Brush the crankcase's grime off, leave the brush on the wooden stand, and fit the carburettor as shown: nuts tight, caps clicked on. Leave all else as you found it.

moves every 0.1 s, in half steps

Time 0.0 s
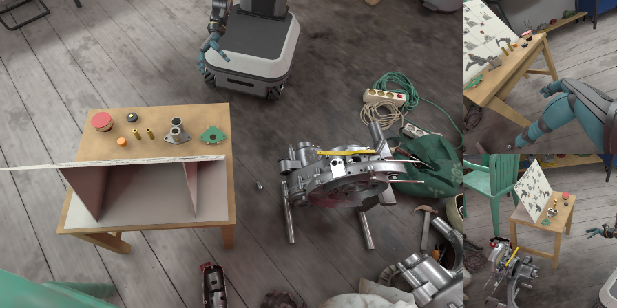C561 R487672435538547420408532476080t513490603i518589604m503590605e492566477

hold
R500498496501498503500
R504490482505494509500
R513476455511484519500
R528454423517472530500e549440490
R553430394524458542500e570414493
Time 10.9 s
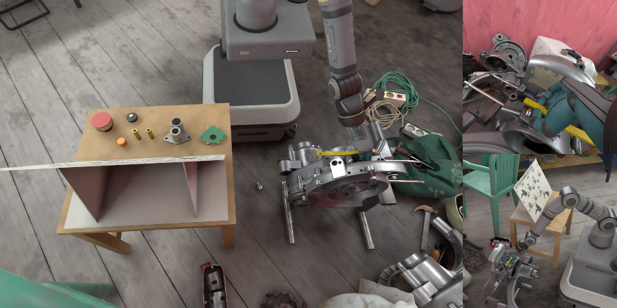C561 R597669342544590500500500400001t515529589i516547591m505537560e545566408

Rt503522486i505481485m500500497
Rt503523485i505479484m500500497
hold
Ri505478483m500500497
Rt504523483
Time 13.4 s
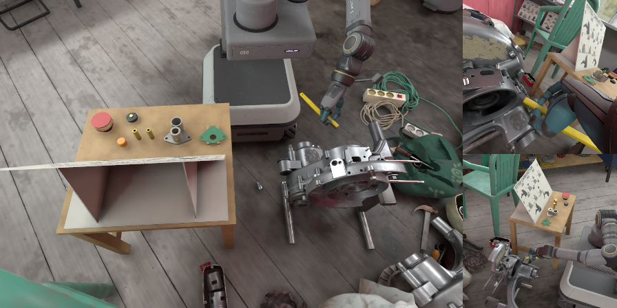C561 R576669368516593467415496448000t515529590i516547592m506538552e586600474

R495590491482566520500
R499604484482562520500e490622442
R498612481483554516500e492590419
R499614479487538514500e494558415
R498608481492524507500e494536420
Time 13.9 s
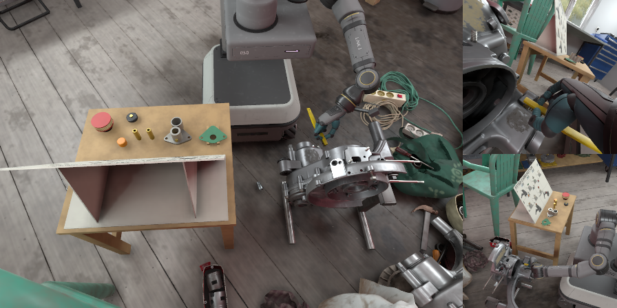C561 R575689365490589456403481483000t516529590i516547592m506538552e584623464

R499596484e494524433
R499574488498506499500e495514451
R501546494e497508470
hold
R501508498
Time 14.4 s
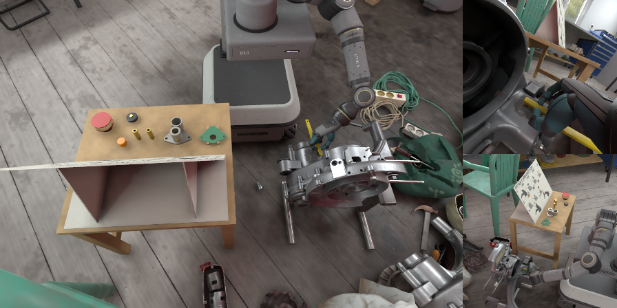C561 R575700363488588455403480487000t516529590i516547592m506538552e583627454

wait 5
R501498498i505478480
hold
hold
R498498499
hold
hold
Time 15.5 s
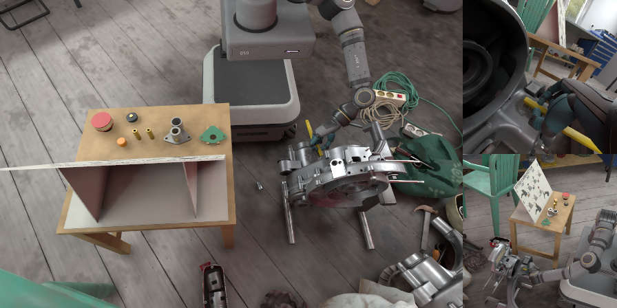C561 R575701363488588455403480487000t516529590i516547592m506538552e583626454

hold
R496510500e499500493
R494520499e499500488
R494520499e499500488
Re500500491
R498506499
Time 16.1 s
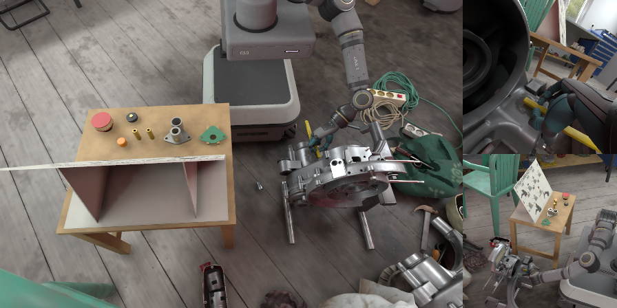C561 R574703363488588455403480487001t516529590i516547592m506538552e583626452

hold
hold
hold
R498504481
R497504474499500497500
